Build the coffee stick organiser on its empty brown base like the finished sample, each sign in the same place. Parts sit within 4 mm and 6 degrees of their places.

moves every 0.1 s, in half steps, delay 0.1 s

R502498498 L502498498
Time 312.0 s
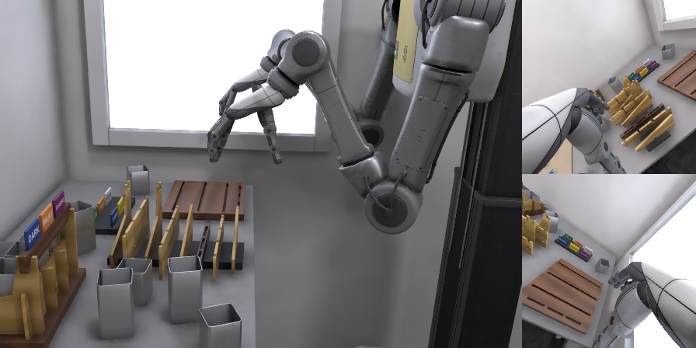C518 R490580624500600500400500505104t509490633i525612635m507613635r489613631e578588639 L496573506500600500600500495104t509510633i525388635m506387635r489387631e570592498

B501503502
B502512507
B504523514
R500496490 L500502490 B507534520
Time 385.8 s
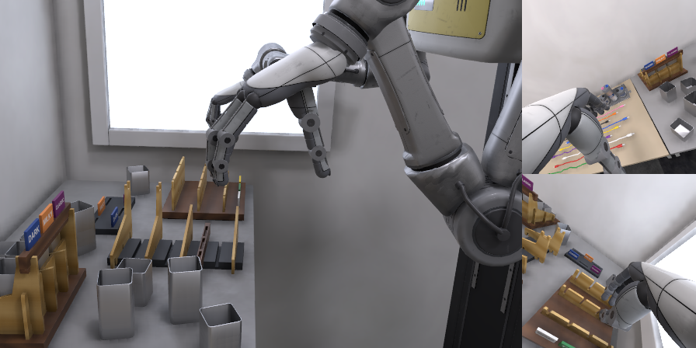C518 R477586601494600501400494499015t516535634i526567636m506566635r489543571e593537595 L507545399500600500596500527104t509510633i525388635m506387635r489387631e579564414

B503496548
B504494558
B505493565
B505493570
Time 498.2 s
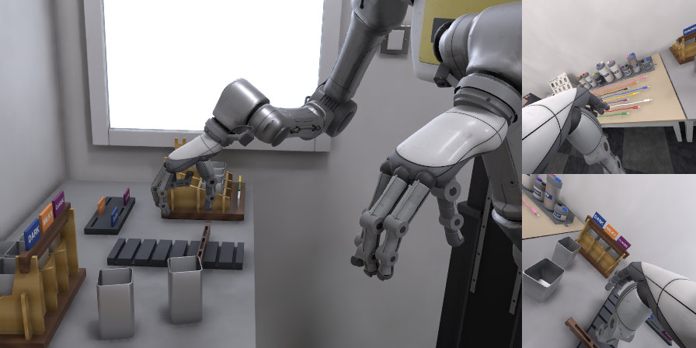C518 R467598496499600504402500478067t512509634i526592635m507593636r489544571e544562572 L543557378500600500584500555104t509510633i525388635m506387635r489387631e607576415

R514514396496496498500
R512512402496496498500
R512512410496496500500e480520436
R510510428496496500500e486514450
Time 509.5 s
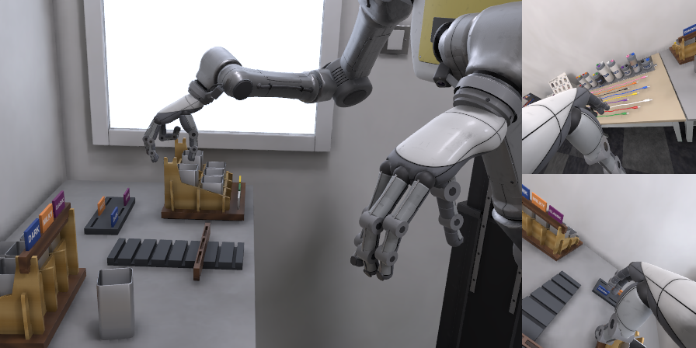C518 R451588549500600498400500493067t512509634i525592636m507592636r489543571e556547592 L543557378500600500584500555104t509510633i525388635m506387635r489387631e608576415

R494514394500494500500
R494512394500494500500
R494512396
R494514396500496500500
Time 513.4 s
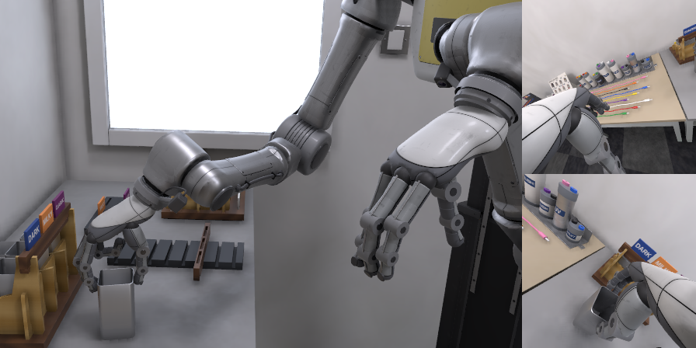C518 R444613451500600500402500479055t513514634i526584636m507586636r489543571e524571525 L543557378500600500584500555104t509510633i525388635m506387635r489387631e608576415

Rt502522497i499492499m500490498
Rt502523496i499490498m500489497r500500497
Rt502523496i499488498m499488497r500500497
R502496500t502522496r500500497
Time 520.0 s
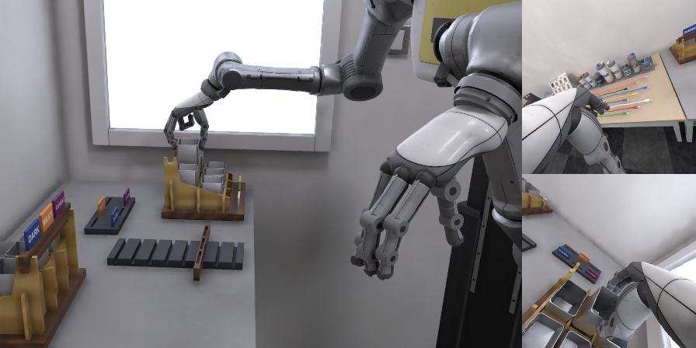C518 R453595604501600504400501498052t513516634i525584636m507584636r489546560e565544596 L543557378500600500584500555104t509510633i525388635m506387635r489387631e607576415

R508540500t502523496
R504540498t502523496
R502532500t502523496
R502522500t502523496
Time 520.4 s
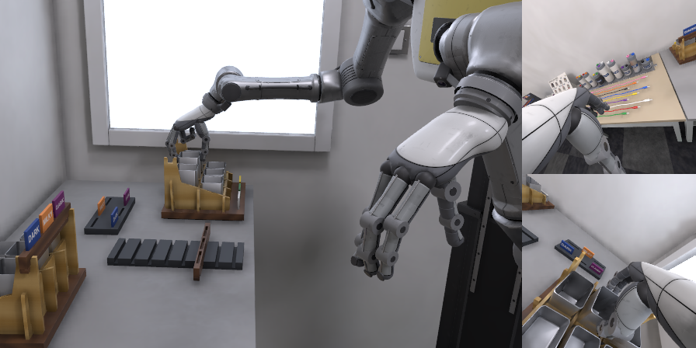C518 R453605604501600503400501498052t513516634i525584636m507584636r489546560e565546593 L543557378500600500584500555104t509510633i525388635m506387635r489387631e607576415

R504512498t502523496
R504502498t502523496
Rt502523496
Rt502523496
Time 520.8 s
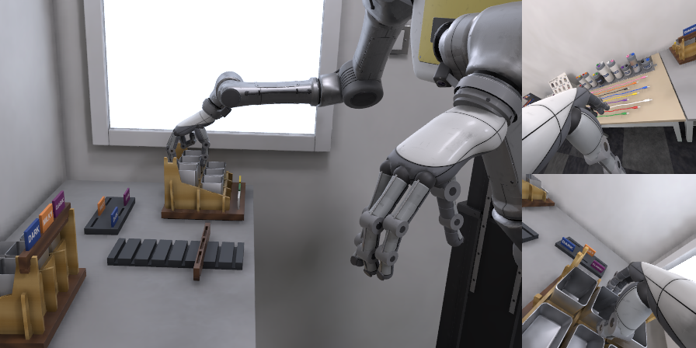C518 R453607604501600503400501498052t513516634i525584635m507584636r489546560e565548592 L543557378500600500584500555104t509510633i525388635m506387635r489387631e607576415

Rt502523496
Rt501512499i500495500m500494499
Rt500501500i500499500m500499500
Rt500499500i500501500m500501500
hold
Rt500500499i500501500m500501500
Rt500499500i500501500m500501500
Rt499496500i500505500m500505500r500500501
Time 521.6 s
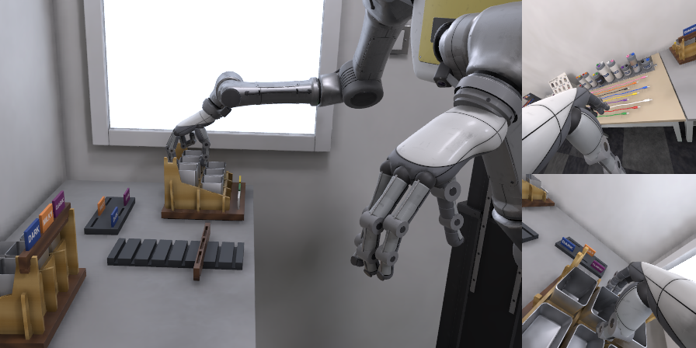C518 R453607604501600503400501498056t513514634i526585636m507586636r489546560e565547592 L543557378500600500584500555104t509510633i525388635m506387635r489387631e607576415

Rt499495500i500506500m500505500r500498505
Rt500498500i500504500r500497507
Rr500497507
R502490500r500499506
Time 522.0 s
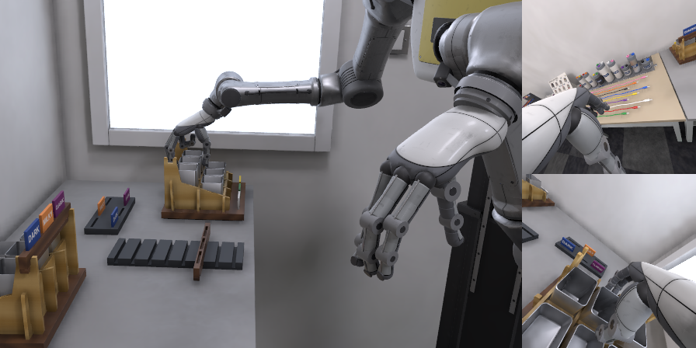C518 R453607604501600503400501498065t512510634i526591636m507591636r489544566e565547592 L543557378500600500584500555104t509510633i525388635m506387635r489387631e607576415

R502476500
R504454498t501505501i500497500m499496500r500501503
R506434492t501508501i500494500m499492500
R508424474t502510500i500491500m500490500r500500501
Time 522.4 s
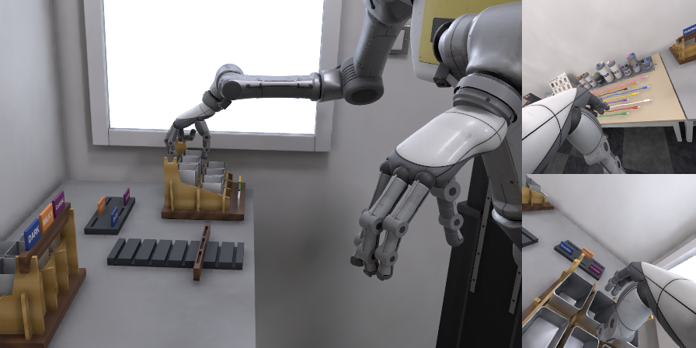C518 R454600603500600503400501498060t512513634i526589636m507589636r489544571e565546594 L543557378500600500584500555104t509510633i525388635m506387635r489387631e607576415

R514426446t502510500i500490500m500489500
R518442420498500500500t502510500i500489500m500489500
R522468404t502510500i500489500
R524490396t501508500i500494500m500494500
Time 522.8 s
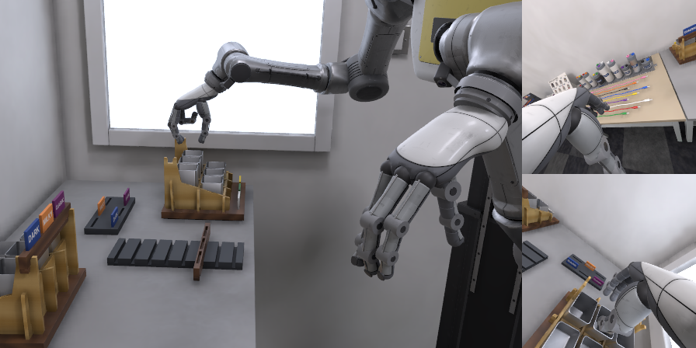C518 R457587590500600503400500498034t514525635i526576636m507575636r489543572e569544595 L543557378500600500584500555104t509510633i525388635m506387635r489387631e608576415

R524506392t501504500i500495500m500496500
R524516394498500500500t500501499i500497499m500498499
R526522396496500500500t501508498i499493499m500495498r500500498
R524524396t500501500i500499500m500499500r500500499
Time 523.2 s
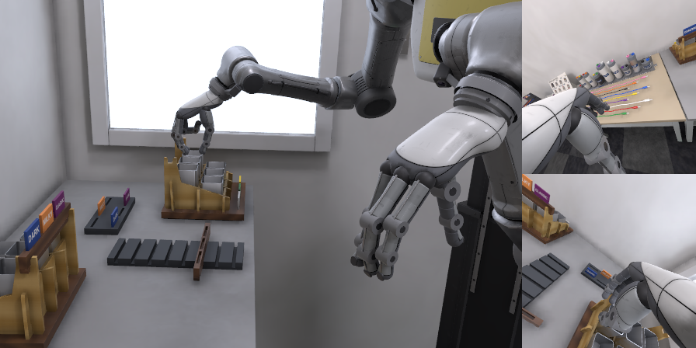C518 R462589567500600502400500499022t515531634i526569635m507570635r489543572e571552587 L543557378500600500584500555104t509510633i525388635m506387635r489387631e607576415

R524528396t500505499i500497499m500497499r500500499
R524532398t499497501i500502500m500501501r500500501
R524538400498500498500
R522544404
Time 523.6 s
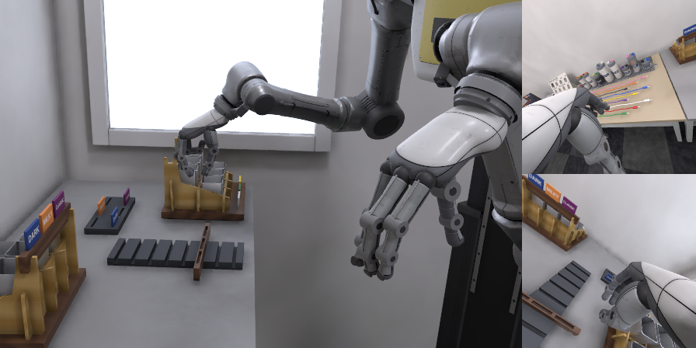C518 R467596544500600502400500499018t516534634i525567635m507568635r489543571e573562574 L543557378500600500584500555104t509510633i525388635m506387635r489387631e607576415

R522550410498500500500m500501500
R520560420
R516568434
R512566454e514512466
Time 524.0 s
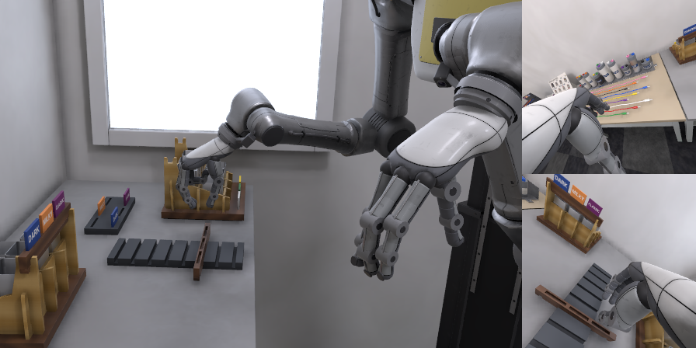C518 R471608525501600501400501499021t515532634i525569635m507569635r489543571e576570559 L543557378500600500584500555104t509510633i525388635m506387635r489387631e607576415

R508556476e504500500
R506538492e498494514
R504516500
hold
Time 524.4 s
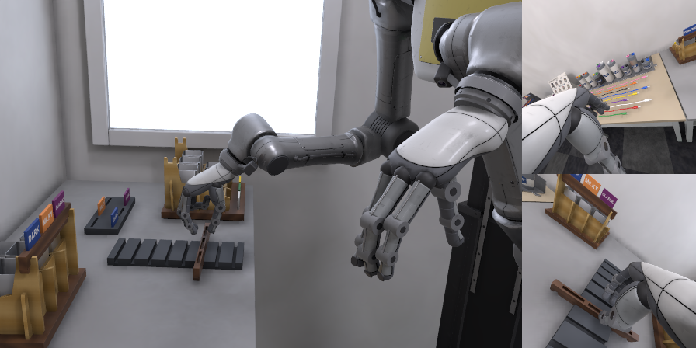C518 R472619521501600501400501499021t515532634i525569635m507569635r489543571e578571556 L543557378500600500584500555104t509510633i525388635m506387635r489387631e607576415

hold
hold
hold
R500498502
hold
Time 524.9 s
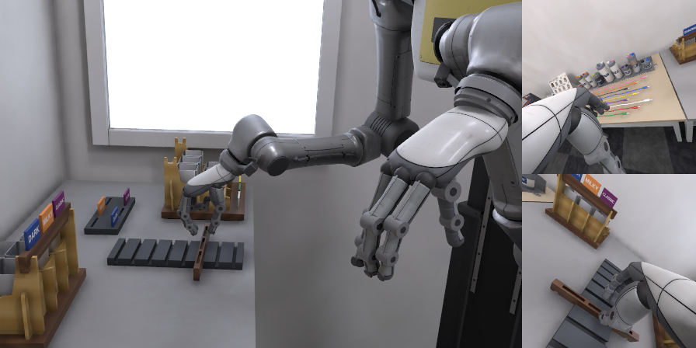C518 R472619521501600500400501499021t515532634i525569635m507569635r489543571e578571556 L543557378500600500584500555104t509510633i525388635m506387635r489387631e607576415

hold
hold
R504518500
R504536500
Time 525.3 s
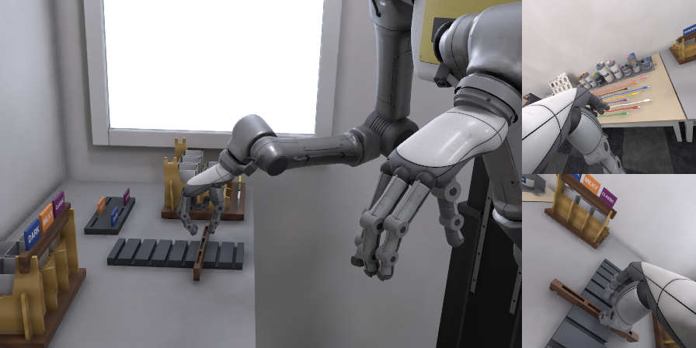C518 R472620521500600500400501499021t515532634i525569635m507569635r489543571e578571556 L543557378500600500584500555104t509510633i525388635m506387635r489387631e607576415

R502538500498500502500
R502532500t500502500i500499500m500498500
R502522500t501505500i500496500m500495500
R502510500t501505500m500495500
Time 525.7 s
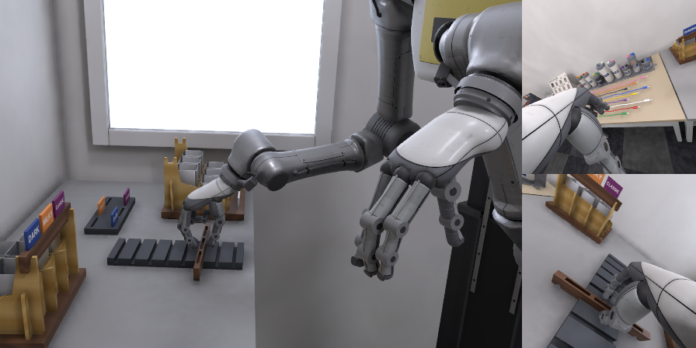C518 R472628521500600500400500499019t516533634i525568635m507568635r489543571e579571554 L543557378500600500584500555104t509510633i525388635m506387635r489387631e607576415

Rt501505500i500496500m500495500
Rt501504500i500496500m500495500
Rt500502500i500496500m500495500
Rt500500499i500495500m500500499
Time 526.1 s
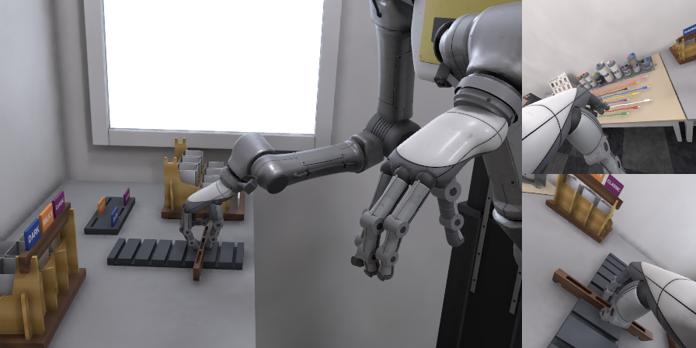C518 R472629521500600500400500499010t516537635i525563635m507563636r489543571e579571554 L543557378500600500584500555104t509510633i525388635m506387635r489387631e607576415

Rt501506498i500499499m500497498
Rt501513496i499498498m500495497r500500497
Rt502517495i499495498m500493497
Rt501515495i499494498r500500497
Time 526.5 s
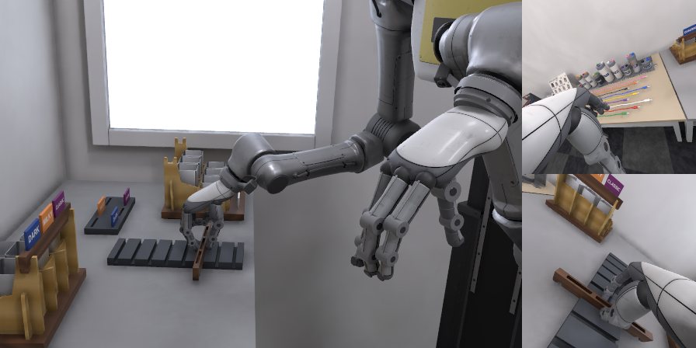C518 R472629521500600500400500499008t517538634i525563635m507562635r489543570e579571554 L543557378500600500584500555104t509510633i525388635m506387635r489387631e607576415

R502486500t501514496r500500497
R502472500t501514496r500500497
R502452502t501514496r500500497
R500434506t501514495r500501497
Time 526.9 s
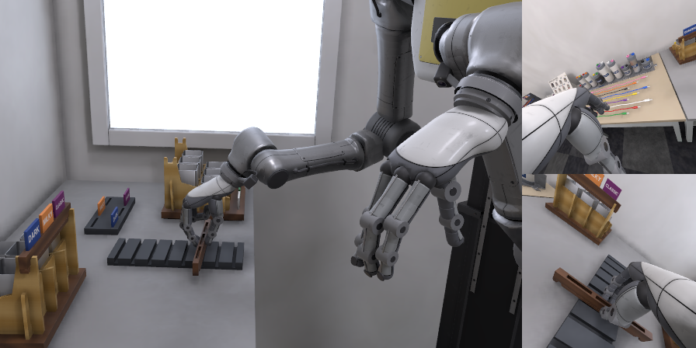C518 R472625521500600500400500499007t517539634i526563635m507562635r489544566e579571554 L543557378500600500584500555104t509510633i525388635m506387635r489387631e607576415

R494416524t501514495r500501497
R488408542t501514495r500501497
R482414562t501513496
R476428578t501513496r500501498
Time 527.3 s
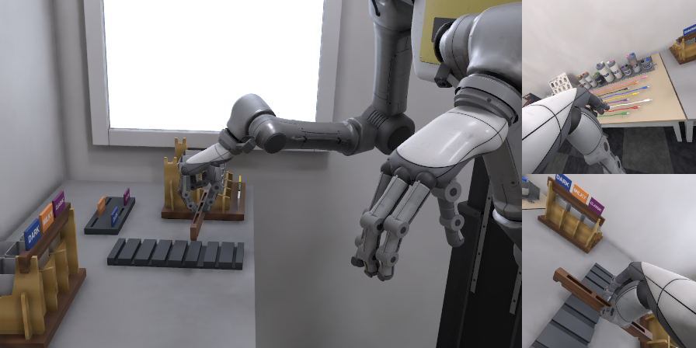C518 R470607528500600499400500499007t517539634i526563635m507562635r489545562e576569561 L543557378500600500584500555104t509510633i525388635m506387635r489387631e607576415

R472438588t501513496
R472448592t501514495r499502499e474456576
R470456596t501514495e476452572
R470462598502500500500t501514495r500501500
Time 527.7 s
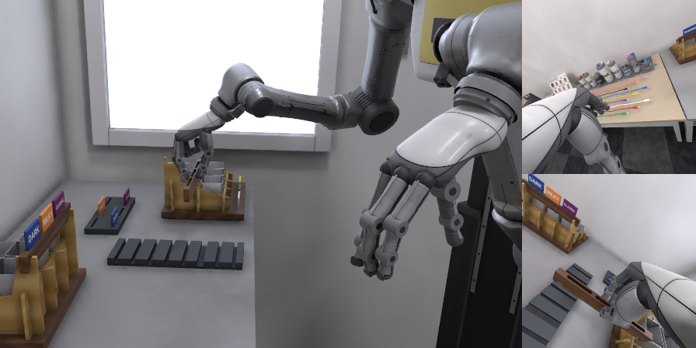C518 R463594547500600499400500499007t517539634i526563635m507562635r489546560e570560577 L543557378500600500584500555104t509510633i525388635m506387635r489387631e607576415

R470466600t501513496
R470468602t501513496
R470470600500498502500t501513496
R470470600t501514496
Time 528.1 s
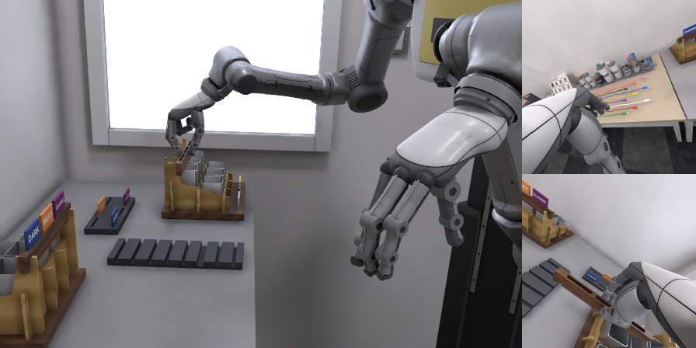C518 R456588570500600500400500498007t517539634i526563635m507562635r489547560e566550590 L543557378500600500584500555104t509510633i525388635m506387635r489387631e607576415

R470472602t502514496
R470474600
R472484596
R474496584
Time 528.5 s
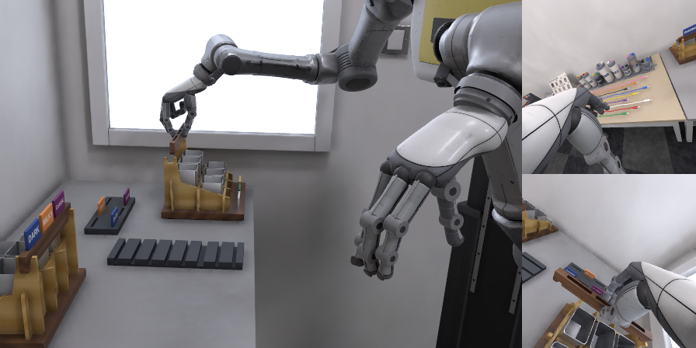C518 R448583592500600499400500497007t517539634i526563635m507562635r489547560e562538600 L543557378500600500584500555104t509510633i525388635m506387635r489387631e607576415

R482514560
R492526532
R500520512
hold
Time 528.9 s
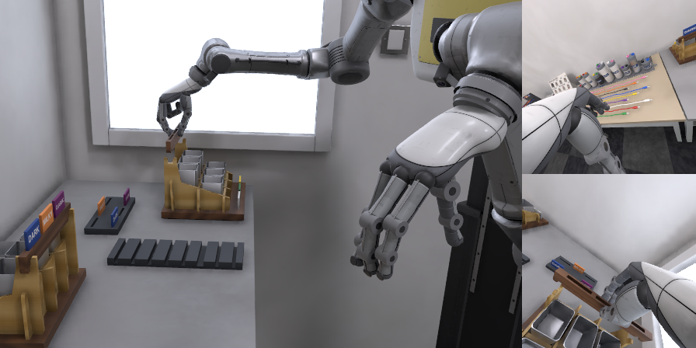C518 R444587603500600499400500497007t517539634i526563635m507562635r489547560e557535602 L543557378500600500584500555104t509510633i525388635m506387635r489387631e607576415

hold
hold
hold
hold
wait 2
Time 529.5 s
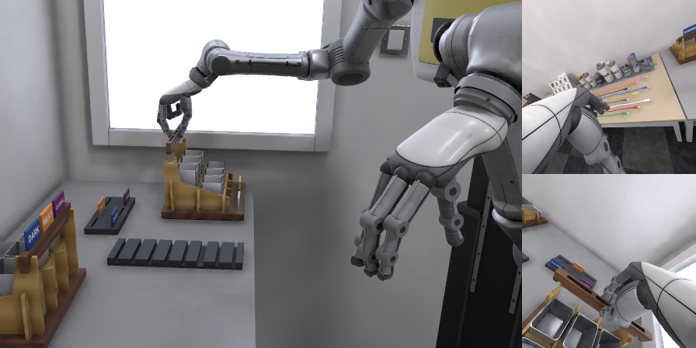C518 R444587604500600500400500497007t517539634i526563635m507562635r489547560e557535602 L543557378500600500584500555104t509510633i525388635m506387635r489387631e607576415

hold
R502502498500496498500
R502508498502494498500
R502510500
R502510498
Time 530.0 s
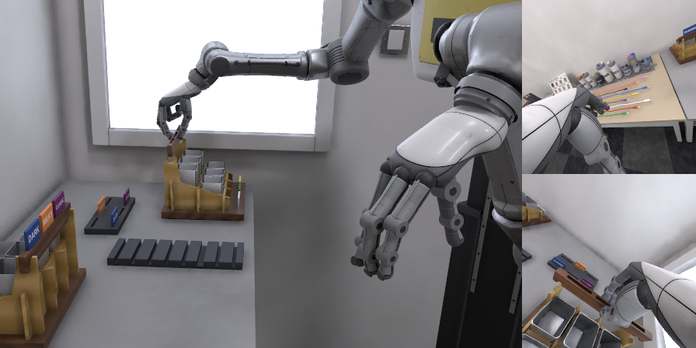C518 R444589603501600501400501495007t517539634i526563635m507562635r489547560e557535602 L543557378500600500584500555104t509510633i525388635m506387635r489387631e607576415

R502510498
R502510500500500500500
R502510500
R504510498
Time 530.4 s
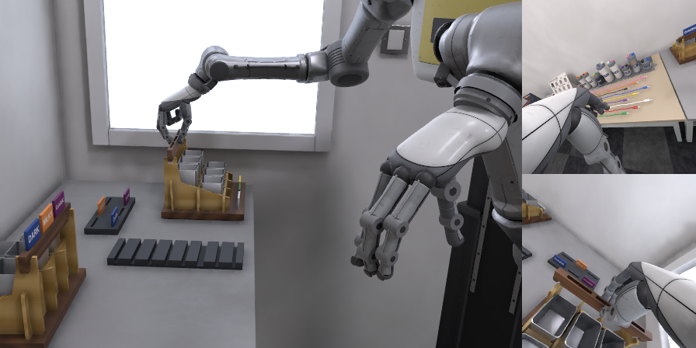C518 R444592603501600501400501495007t517539634i526563635m507562635r489547560e556536601 L543557378500600500584500555104t509510633i525388635m506387635r489387631e607576415

R504510498
R504510500
R504508500
R504506500
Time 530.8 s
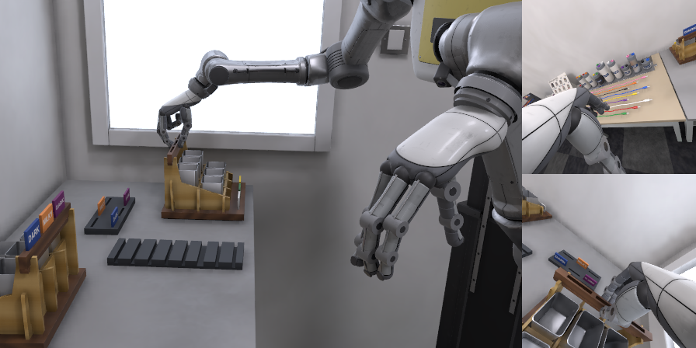C518 R444594603501600501400501495007t517539634i526563635m507562635r489547560e556537600 L543557378500600500584500555104t509510633i525388635m506387635r489387631e607576415

R502504500
R502504500
hold
hold
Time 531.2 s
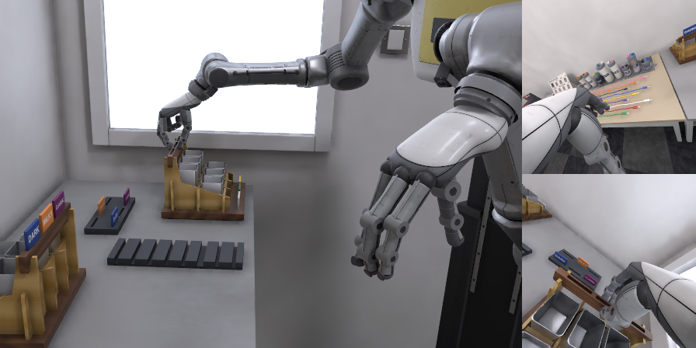C518 R444596603501600501400501495007t517539634i526563635m507562635r489547560e556538600 L543557378500600500584500555104t509510633i525388635m506387635r489387631e607576415

hold
Rt501507498i499497499m499497499
Rt500501500i500500501m500499500
Rt500499500i500501500m500501500
hold
Rt500499499i500501499m500501499
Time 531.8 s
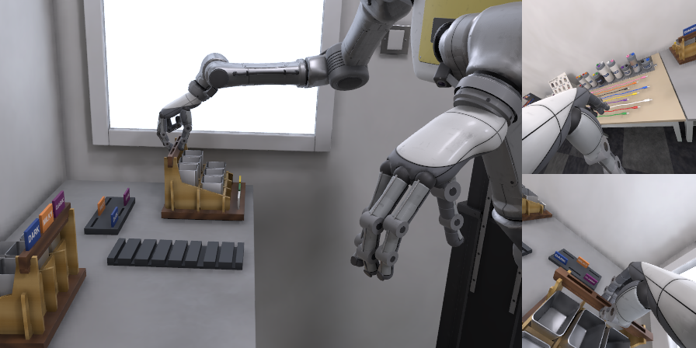C518 R444596603501600501400501495010t516537635i526564636m507563636r489547560e556538600 L543557378500600500584500555104t509510633i525388635m506387635r489387631e607576415

Ri500502500m500501500
Rt499495500i500505500m500505500
Rt499495500i500505500m500505500r500498505
Ri500503500
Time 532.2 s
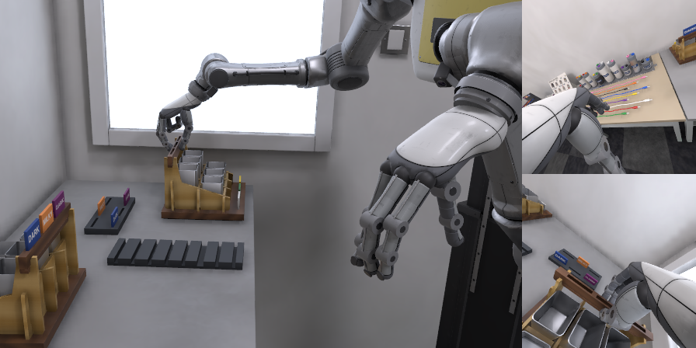C518 R444596603501600501400501495017t516534634i526567635m507567635r489547560e556538600 L543557378500600500584500555104t509510633i525388635m506387635r489387631e607576415

Rt500499500r500499506
R502490498r500499506
R502476498
R500456498t501503500i500497500m500497500r500499504
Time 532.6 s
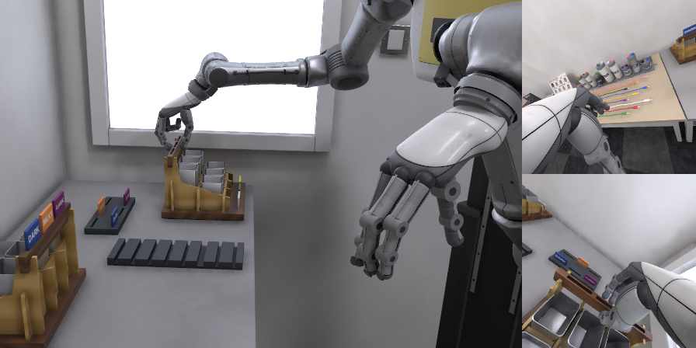C518 R444595603501600501400501495021t515532634i526569635m507569635r489544569e556538600 L543557378500600500584500555104t509510633i525388635m506387635r489387631e607576415

R492436496498500500500t500503499i500499500m499499500
R472450488496500500500t501508498i499497499m499497499r500500499
R444490476494500500500t500501500i500498500m500498500r500499500
R428532470494500500500t500502500i500499500m500498500
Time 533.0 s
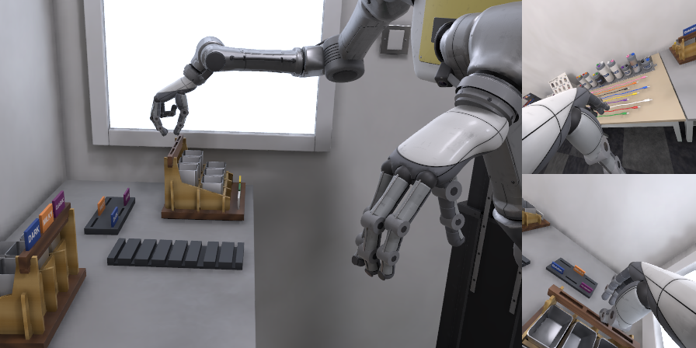C518 R440585601501600498400501495013t516537633i525567635m506567635r489544570e553534602 L543557378500600500584500555104t509510633i525388635m506387635r489387631e607576415

R430560470494502502500t500505499i500497500m500497499r500500498
R438574472494502502500t500498500i500501500m500501500r500501500
R444578474494502502500t500502500i500499500m500498500
R448576476494502502500t499496501i500501500m500501501r500500502
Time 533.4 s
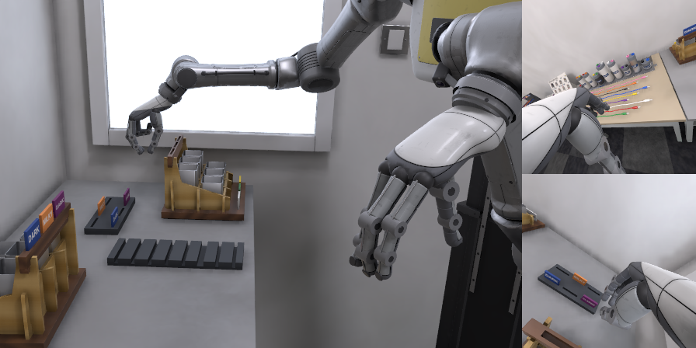C518 R424599595501600493400501496011t517538633i525565635m507565634r489544570e538539595 L543557378500600500584500555104t509510633i525388635m506387635r489387631e607576415

R452574478496500502500
R462566484498500504500
R476554488
R492536494500500502500
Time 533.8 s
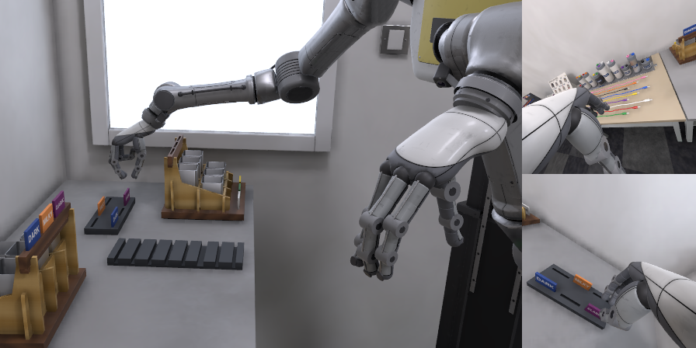C518 R414615591500599489400500496014t516536634i525566635m507565635r489544571e524544584 L543557378500600500584500555104t509510633i525388635m506387635r489387631e608576415

R500514498
hold
hold
hold
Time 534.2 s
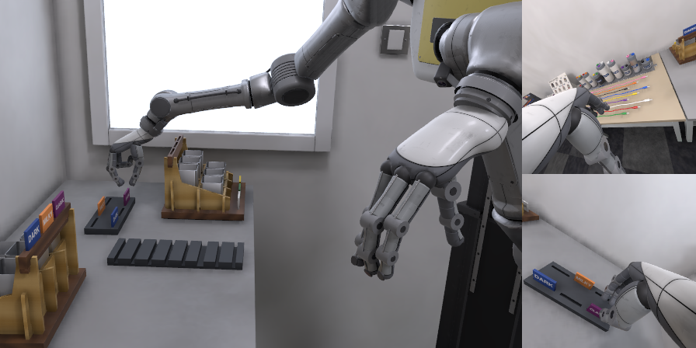C518 R413618590500599489400500496014t516536634i525566635m507565635r489544571e521545581 L543557378500600500584500555104t509510633i525388635m506387635r489387631e608576415

R502516500
R502534500
R502538500
R502530500t500501500m500499500
